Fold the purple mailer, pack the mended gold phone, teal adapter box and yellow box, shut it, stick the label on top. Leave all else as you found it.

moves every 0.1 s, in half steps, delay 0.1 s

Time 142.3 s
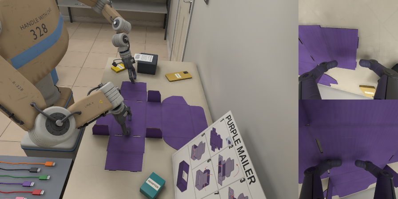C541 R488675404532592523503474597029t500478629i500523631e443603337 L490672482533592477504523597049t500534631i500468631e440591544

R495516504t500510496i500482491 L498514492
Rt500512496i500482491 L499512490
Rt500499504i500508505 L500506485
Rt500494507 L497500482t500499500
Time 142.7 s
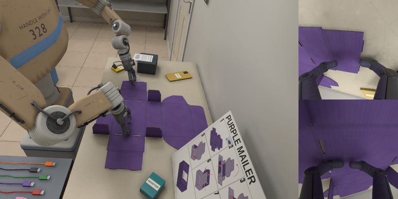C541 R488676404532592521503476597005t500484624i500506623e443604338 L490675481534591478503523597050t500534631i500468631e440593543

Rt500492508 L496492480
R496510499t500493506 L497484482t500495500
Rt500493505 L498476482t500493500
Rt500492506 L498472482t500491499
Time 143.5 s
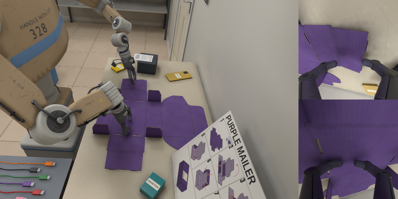C541 R488676405532592522503476597024t500480629i500520631e443604338 L490669478534592479503522598056t500540634i500468631e442591541

Rt500493506 L497466465t500485496
Rt500493506 L498470467t500485496
L499484504t500502500
Rt500492506 L498500534t500507501
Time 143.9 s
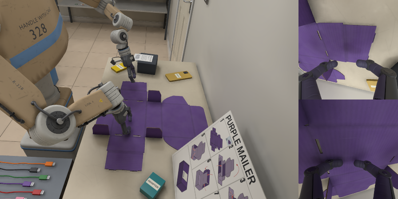C541 R488676405532592522503476597024t500480629i500520631e443604338 L490664473534592478503522597042t500526630i500468631e446590538

L499518542t500507501
L500530534
Rt500492506 L500538527
L500536521
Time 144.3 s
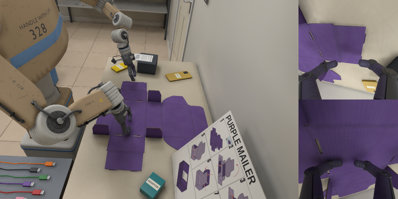C541 R488676405532592522503476597024t500479629i500520631e443604338 L490666480533592478503522597048t500532631i500468631e442590543

L498522513
L499506504
hold
hold
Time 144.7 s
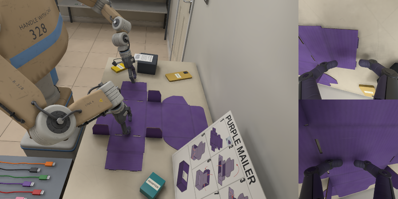C541 R488676405532592522503476597024t500479629i500520631e443604338 L490672483533592478503523597048t500533631i500468631e439591544

Rt500492507
L497498499
Rt500491507 L499506498
L501518496
L501522491
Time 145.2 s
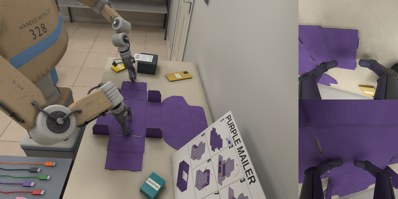C541 R488676405532592522503476597024t500479630i500520631e443604338 L490673483533592478503523597048t500533631i500468631e439592544

L500514487
L498504486
L497500484
L497494484t500501501
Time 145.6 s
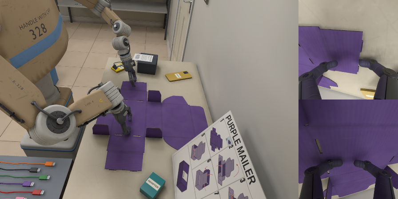C541 R488676405532592522503476597024t500479630i500520631e443604338 L491676481533592478503522597049t500533630i500468631e440594542

L499484484t500500501
L498474482
L498468482t500496499
Rt500491507 L500464479t500494499
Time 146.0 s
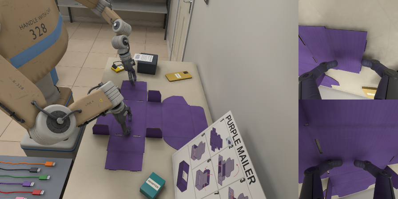C541 R488676405532592522503476597025t500479630i500520631e443604338 L490673479533592478503522598055t500539632i500468631e441594541

L499460475t500491498e520486491
L499458469t500489497e524486488
L497460465t500488497
L497472478t500487497
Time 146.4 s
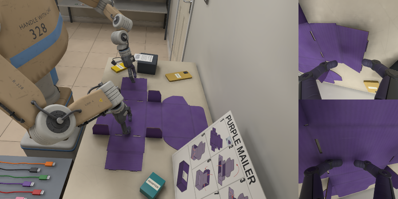C541 R488676405532592522503476597025t500479630i500520631e443603338 L490665476534592479503521598056t500540632i500468631e444591540

L499488504t500486497
L500508527t500488497
L500524534t500492498
L499534532t500502501
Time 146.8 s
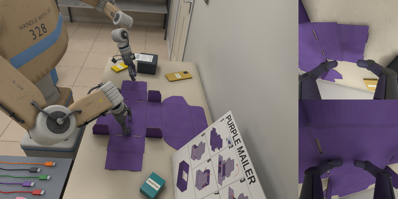C541 R488676405532592522503476597024t500479630i500520631e443604338 L491664478533592478503522597042t500526629i500468631e444589541

L498540528t500506502
L498532520t500507502
L499514509
hold
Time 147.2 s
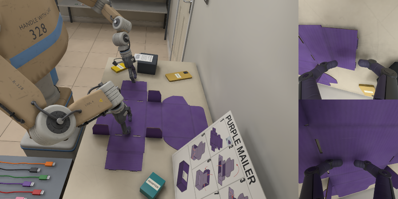C541 R488676405532592522503476597025t500479630i500520631e443604338 L491672483533592478503522597048t500532631i500468631e440591544

L499498498
hold
Rt500490507 L498504492
L498516482
L497518470497500499500
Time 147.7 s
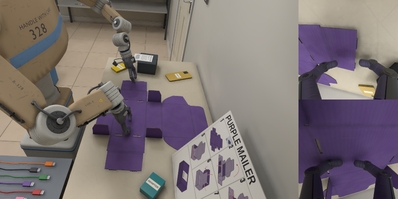C541 R488676405532592522503476597025t500479630i500520631e443604338 L491672483533592478503523597049t500533631i500468631e439592544

L498506461494500500500
L496486455489500497500
L496468449484500495500t500495499
L496448447477500495500t500488498
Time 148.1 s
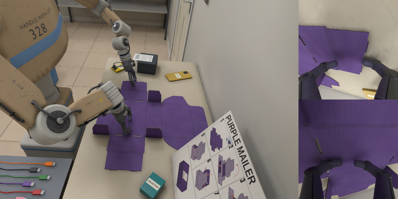C541 R488675405532592522503476597025t500478630i500520631e443603338 L490674478534591475503525597059t500543633i500468631e440594541

L496432455472500496500t500484497
Rt500494507 L496422455466500500500t500480496
L496426453467502502500t500480496
L495434445473502502500t500484497e506484506
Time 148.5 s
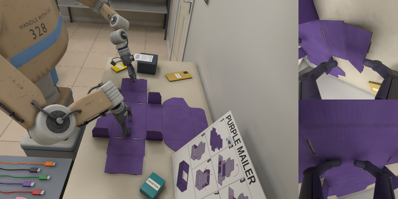C541 R489675405533592522503476597027t500477630i500520631e443603338 L490661471537584461503541591055t500539631i500468631e438591545

Rt500495506 L497436444483500499500t500492499
L496444440489500499500
L496454434t500500501
L496464426t500502501
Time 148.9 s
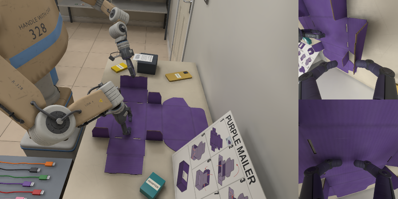C541 R489675404532592522503476597026t500478630i500520631e443603338 L490649459536579450503552585041t500525629i500468631e441589544

Rt500495506 L496474422t500504501
L496482420t500505501
L496492420t500505501
Rt500495506 L495498424t500504501
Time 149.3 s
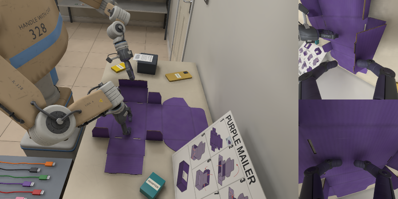C541 R489675404532592522503476597026t500478630i500520631e443603338 L489643443536578449503553585044t500528630i500468631e450591532

L495502432t500504501
Rt500495506 L496484449503500501500
L497454471505502503500
R493512504t500496506 L498438488509502503500e548442460
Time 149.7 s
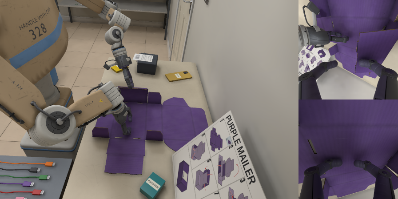C541 R489675404532592522503476597025t500478630i500520631e443603338 L489642429535579450503553585049t500533631i500468631e456593518

R493504504 L499442496509502503500e548428466
R493490504 L500456500509502503500e537436478
R494476502t500496504 L498476501e520458490
R496472499502502499500 L496488501t500499500e510476497
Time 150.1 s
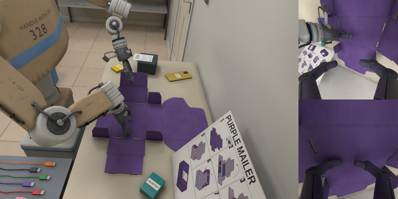C541 R488675404532592523503475597026t500477634i500520631e443603338 L489632427533582454503548588050t500534631i500468631e465581512

R497480499t500502497
Rt500504495 L496496501
hold
Rt500502497
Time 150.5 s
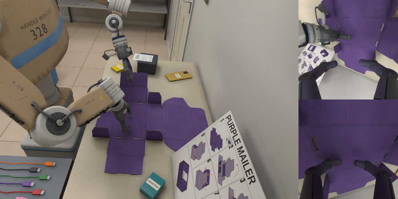C541 R488671404532592523504474597026t500477633i500520631e444603337 L489631427533583455503547588049t500533631i500468631e466578512

hold
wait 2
L497498503
hold
hold
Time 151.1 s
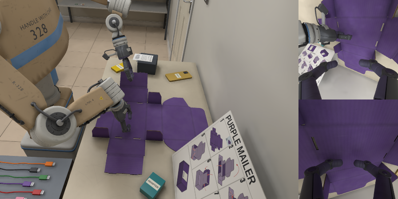C541 R488671404532592523504474597024t500479630i500520631e444602337 L489631428533583455503547588049t500533631i500468631e466578512

hold
R497478497 L498512492515500502500e515478462
R498460492 L498524486531500505500e526454423
R498452488500498500500 L498528482537502505500e523444400
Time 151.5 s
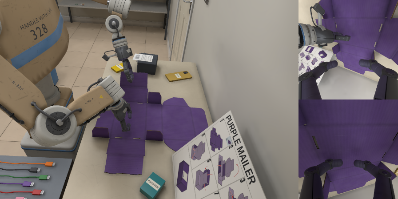C541 R488669404532592523504474597024t500479630i500520631e444602337 L489633427532586460503541591049t500533631i500468631e467576509

R498452488501498502500 L499528484539502504500e514446397
R497454490e523472495 L498528486537500505500e504454398
R491456490499500503500e529462493 L498526488533500504500e495460405
R470460484495498506500e532454490 L498526492526500504500e487470420
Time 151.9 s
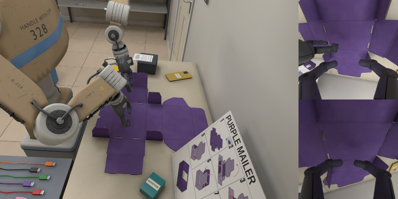C541 R488659401532592524503474596024t500479630i500520631e447598335 L489640424528595484503516599049t500533631i500468631e470566489

R449466478493496511500e532448488 L498526494520500502500e487482437
R426472471489496518500e534436487 L497526497513500500500e489502459
R407480464486496521500e536426489 L498526501e493518483
R398486463484496524500e536424493 L497526503
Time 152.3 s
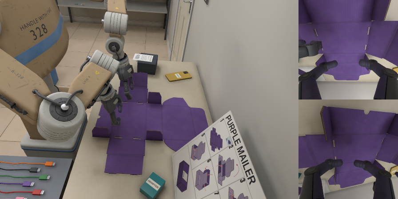C541 R476653396524595520503479598024t500479630i500520631e453588332 L489646423526596496503503600049t500533631i500468631e468562476

R402490462484496524500e529432499 L497530503
R421498470487498519500e521450502 L499546503
R446510481492498513500e512472505 L498568501
R472524492e505488503 L498586501
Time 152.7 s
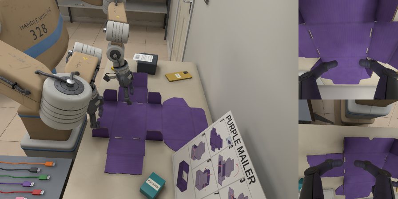C541 R458653389511599512503488599024t500479630i500520631e459575331 L489655423526596496503503600049t500533631i500468631e467567475

R489528499e501498502 L497592503
R496518501 L497562503
L497522503
hold
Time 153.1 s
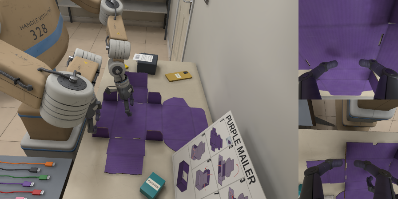C541 R456657388509599511503489599024t500479630i500520631e459574332 L489670423526596496503503600049t500533631i500468631e463577473

hold
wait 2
R499498503
R497498505
hold
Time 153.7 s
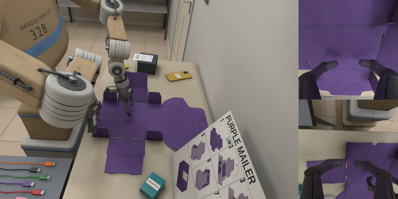C541 R456658388509599511503489599024t500479630i500520631e459574332 L489670423526596496503503600049t500533631i500468631e463577473

hold
hold
R498516501e500500506 L499512504
R498534501498502501500e502504506 L499528504501500502500
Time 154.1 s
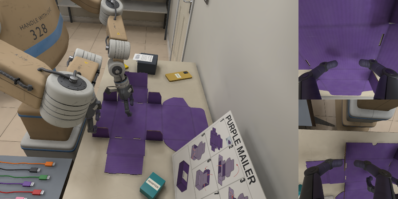C541 R456658388509599511503489599024t500479630i500520631e459574332 L489670423526596496503504600049t500533631i500468631e463577473

R498538501e497512505 L497534505
R499532503e495516497 L497528503
R498522501 L497522503
R498516501 L497518503
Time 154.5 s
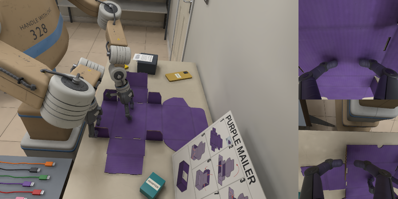C541 R456666388509599510504490599024t500479630i500520631e459576333 L489677424525597497503503600048t500533630i500468631e461580472

R498508501 L496514501498502501500
hold
Lt500501503
R499498503 Lt500501504i500500502
Rt500504500i500495500
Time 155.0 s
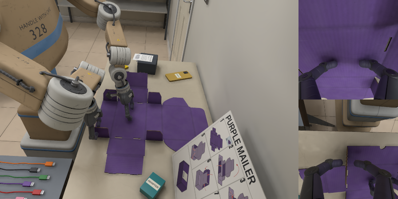C541 R456668388509599510504490599024t500479630i500520631e458578333 L489677424525597496503503600049t500533628i500467630e461581472

Lt500501505
Ri500495500 Li500500503
Rt500503500i500495500 Lt500501505
Ri500495500 Lt500502505
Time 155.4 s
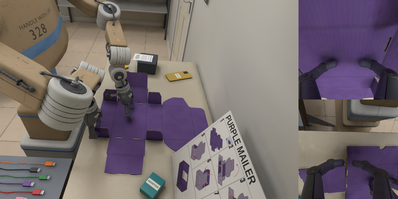C541 R456668388509599510504490599016t500483630i500515631e458578333 L489677424525597496503503600049t500532629i500467631e461581471

Rt500503500i500495500 Lt500502505
Rt500503500i500495500 Lt500502505
R501496502t500504500i500495500
Rt500504500i500495500 Lt500502505
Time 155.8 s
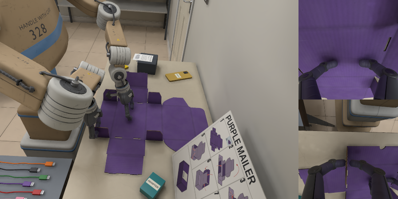C541 R456668388509599510504490599006t500487630i500510631e458578333 L489677424525597497503503600048t500533630i500468631e461581471

Rt500504500i500495500 Lt500502506
R499498503t500502500
Rt500504497i500492495
R501496502501500497500t500509493i500485488 Lt500503506
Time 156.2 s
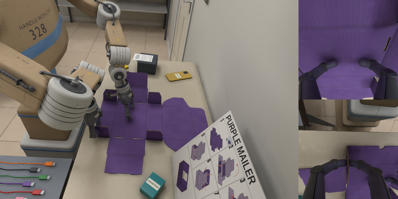C541 R456667388509599510504490599000t500490631i500506632e458577333 L489677424525597497503502600048t500532630i500467632e461581471

R513488500501500496500t500512491i500480484
R527476500500500494500i500481485 Lt500504506
R540472500500500492500t500513491i500480485
R544476501499500490500
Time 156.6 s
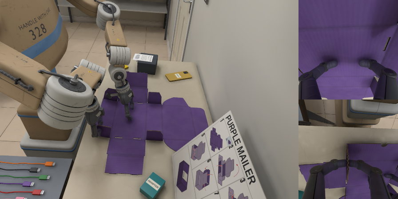C541 R460665388512599510503489599000t500491630i500505630e459576332 L489677424526597497503502600048t500532631i500467632e461581471

R547482502501502489500
R549486503501502489500 Lt500505505
R551494503501502489500
R552502505499502490500 Lt500506505
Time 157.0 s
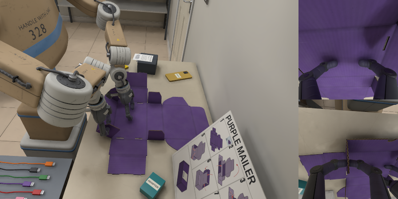C541 R469662387518598510503490599000t500491629i500505631e459573332 L490676424526597497503502600048t500532631i500468632e461581471

R549510503499502490500 Li500499501
R547518504501502489500
R540524502501502491500t500512493i500479483
R536528501501502491500 Lt500506505
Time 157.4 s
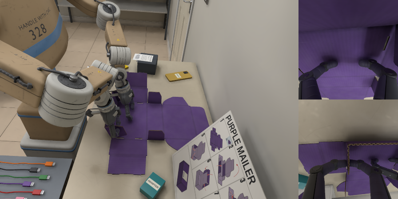C541 R479665387524597509502490599000t500491628i500506631e459574332 L490676424526597497503502600048t500532631i500468632e461581471

R522518504 Lt500507505i500499500
R508508504 L492516502
hold
Lt500507506
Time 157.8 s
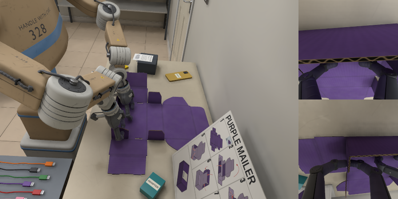C541 R482668387526596509502490599000t500491628i500506631e459576333 L490677424526597497503502600048t500532631i500468631e461581471

Rt500509496i500483487 Li500498501
R501498504500500500500t500503499i500493496 Lt500508506
R501492504t500499500i500501500
R501490502500498500500t500497500i500503500
R500484500t500495500i500505500
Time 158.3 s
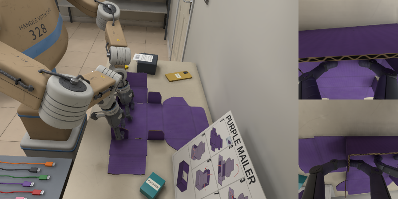C541 R483667387526596509502490599000t500490628i500506632e459576333 L490677424526597497504502600048t500532631i500468631e461581471

R500474500500498500500t500486501i500516499e505480496
R506460500500498500500t500489501i500513499e510466497 Lt500509506
R525448500500498500500t500496501e510462499
R549444501499500498500i500502500
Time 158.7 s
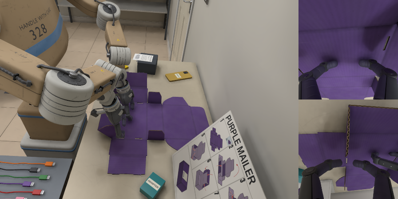C541 R484661387526596510500489599025t500478629i500519631e460572332 L490677424526597497504502600048t500532631i500468631e461581471

R576458501500500494500 Lt500509506
R595482502500500492500
R606494502500502492500 Lt500509506
R606498502500502492500
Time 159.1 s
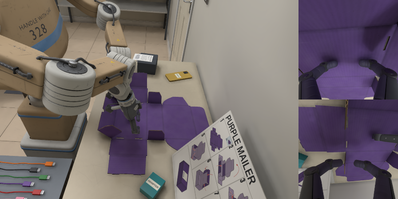C541 R501655387530595510500489599024t500479630i500520631e462566333 L490677424526597497504502600048t500533631i500468631e461581471

R593506502500500492500
R576514501500500492500 Li500497500
R547526502 Lt500510506
R521538502
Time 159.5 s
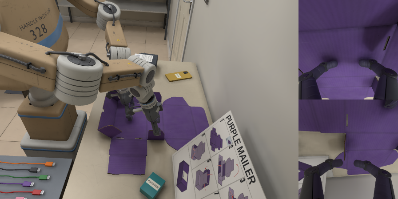C541 R519657387533594510500489599024t500479630i500520631e464568342 L490677423526597497504502600049t500533631i500467631e461581471

R504548501e496526520
R501548502 Li500500501
R497530503 Lt500509506
hold
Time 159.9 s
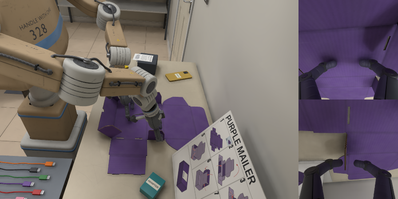C541 R521667387534594510500489599024t500479630i500520631e464573347 L490677423526597497504502600051t500533631i500466631e460581470

Li500501501
hold
Rt500505500i500495500 Li500501500
Lt500508506i500501500
R498498501t500504500i500495500
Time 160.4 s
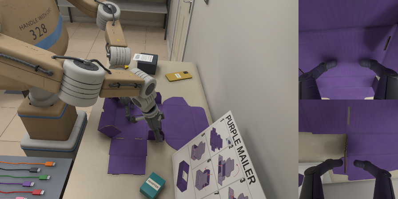C541 R521667387534593510500489599022t500481630i500519631e463574347 L490676423526597497504502600051t500534631i500466632e460581470

Rt500503500i500495500 Li500501500
Ri500495500 Li500502500
Rt500503500i500495500
Rt500503500i500495500 Lt500508506
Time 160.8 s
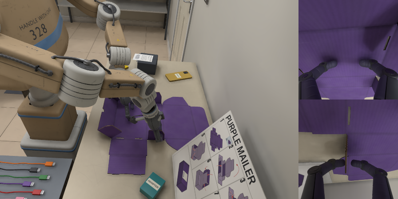C541 R521667387534593510500489599011t500486630i500513631e463574347 L490677423526597497504502600050t500533631i500467632e460581470

Rt500504500i500495500
Rt500504500i500495500
Rt500504500i500496500
Rt500501499i500496498 Lt500508506
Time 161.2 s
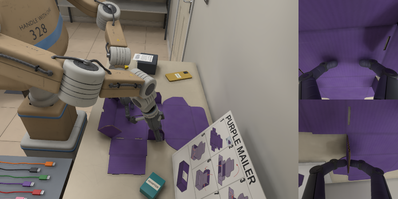C541 R521667387534593510500489599001t500490630i500507631e463574347 L490677423526597497504502600049t500533631i500468632e460581470

Rt500506495i500489492
Rt500510492i500482486
Rt500512491i500481485
Rt500513492i500480486
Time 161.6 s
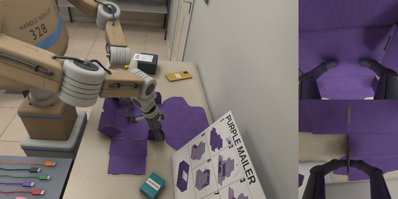C541 R521667387534593510500490599000t500491629i500505630e463574347 L490677423526597497504502600049t500533631i500468631e460581470

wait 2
Rt500513491
R499498503
hold
R496496501
R484486501
R467476502
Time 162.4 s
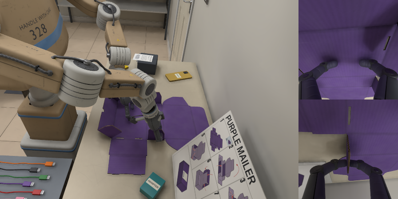C541 R521667387534593510500490599000t500491630i500505630e463574347 L490677423526597497504502600049t500533631i500468631e460581470

R456474501
R453478502
R451482505 Lt500507506i500499500
R450488507
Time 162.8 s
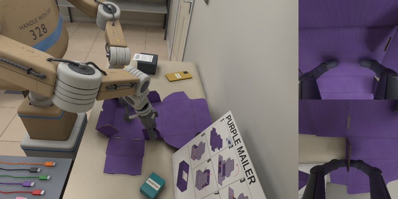C541 R514664386535593509500490599000t500490630i500505631e462572340 L489677423525597498504502600048t500533631i500468631e460581470

R447498506
R447506506
R447518504e494508489
R447528504
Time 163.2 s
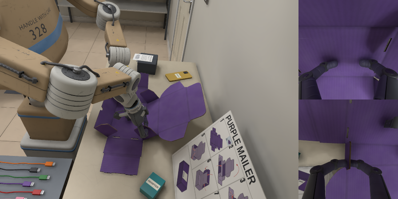C541 R505662387536593509501490599000t500491629i500505631e461572335 L489677424525597498503502600049t500533630i500468631e460581470

R451536505
R465536503 Li500499501
R496516501
R530494501
